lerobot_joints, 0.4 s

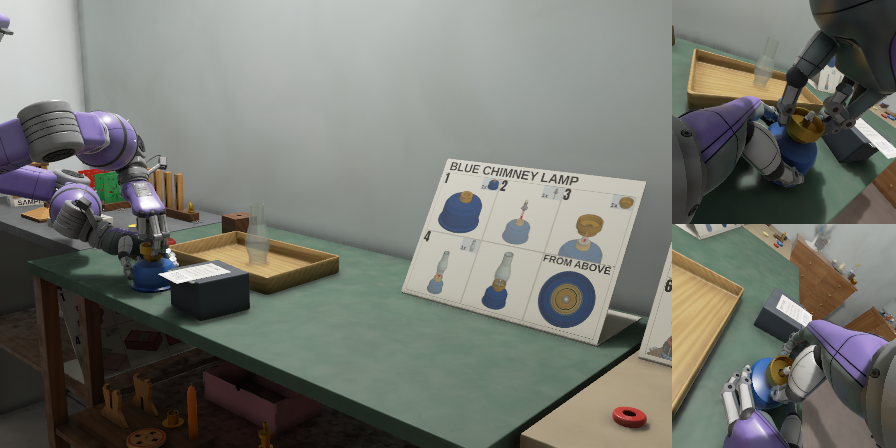R joints 149 18 -112 93 -91 104 -37, 550 -105 87, 0 0 -100, 28 -96 0, 45, tips 13 16 124, 24 75 125, 6 76 125, -10 41 59. L joints 106 29 -92 119 8 -64 147, 543 -97 32, 28 -79 -54, -94 -33 0, 79, tips 16 -2 125, 24 -96 126, 6 -96 125, -10 -43 56. Torso joints 273. Base. Camera 484 -1656 482, 28 93 -22, 96 -29 0
{"right_j1.pos": 148.6, "right_j2.pos": 17.6, "right_j3.pos": -112.4, "right_j4.pos": 93.5, "right_j5.pos": -90.7, "right_j6.pos": 104.1, "right_j7.pos": -37.3, "right_grip.pos": 47, "right_thumb_x.pos": 13.3, "right_thumb_y.pos": 15.6, "right_thumb_z.pos": 124.2, "right_index_x.pos": 23.6, "right_index_y.pos": 75.4, "right_index_z.pos": 125.2, "right_middle_x.pos": 5.9, "right_middle_y.pos": 76.3, "right_middle_z.pos": 124.9, "right_ring_x.pos": -10.0, "right_ring_y.pos": 41.1, "right_ring_z.pos": 58.7, "left_j1.pos": 106.1, "left_j2.pos": 28.8, "left_j3.pos": -91.5, "left_j4.pos": 118.9, "left_j5.pos": 7.8, "left_j6.pos": -64.3, "left_j7.pos": 146.8, "left_grip.pos": 82, "left_thumb_x.pos": 15.7, "left_thumb_y.pos": -1.7, "left_thumb_z.pos": 124.7, "left_index_x.pos": 23.8, "left_index_y.pos": -95.6, "left_index_z.pos": 125.7, "left_middle_x.pos": 5.9, "left_middle_y.pos": -96.0, "left_middle_z.pos": 125.3, "left_ring_x.pos": -10.0, "left_ring_y.pos": -43.0, "left_ring_z.pos": 55.7, "t1.pos": 272.9, "forward.pos": 0.0, "left.pos": 0.0, "turn_left.pos": 0.0}

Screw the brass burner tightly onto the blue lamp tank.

{"right_j1.pos": 145.0, "right_j2.pos": 8.5, "right_j3.pos": -116.7, "right_j4.pos": 66.0, "right_j5.pos": -66.9, "right_j6.pos": 114.1, "right_j7.pos": -6.9, "right_grip.pos": 32, "right_thumb_x.pos": 17.1, "right_thumb_y.pos": 23.7, "right_thumb_z.pos": 124.2, "right_index_x.pos": 22.8, "right_index_y.pos": 72.2, "right_index_z.pos": 125.2, "right_middle_x.pos": 5.9, "right_middle_y.pos": 72.7, "right_middle_z.pos": 124.8, "right_ring_x.pos": -10.0, "right_ring_y.pos": 41.7, "right_ring_z.pos": 57.7, "left_j1.pos": 106.0, "left_j2.pos": 28.8, "left_j3.pos": -91.6, "left_j4.pos": 118.8, "left_j5.pos": 7.7, "left_j6.pos": -64.3, "left_j7.pos": 146.9, "left_grip.pos": 67, "left_thumb_x.pos": 17.9, "left_thumb_y.pos": -38.0, "left_thumb_z.pos": 120.6, "left_index_x.pos": 22.8, "left_index_y.pos": -76.9, "left_index_z.pos": 126.7, "left_middle_x.pos": 5.8, "left_middle_y.pos": -76.6, "left_middle_z.pos": 123.4, "left_ring_x.pos": -10.0, "left_ring_y.pos": -43.1, "left_ring_z.pos": 55.6, "t1.pos": 273.7, "forward.pos": -0.1, "left.pos": -0.1, "turn_left.pos": 0.0}
